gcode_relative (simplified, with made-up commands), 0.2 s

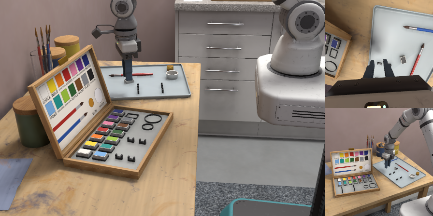R 576 66 73, 0 0 -100, 45 -89 0, 26. Base. Camera 256 1203 562, 16 -87 -46, -98 -18 -1

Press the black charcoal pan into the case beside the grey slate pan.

G91 G1 X12.0 Y-51.1 Z-3.8 A0.2 B0.1 C8.1 S25.7
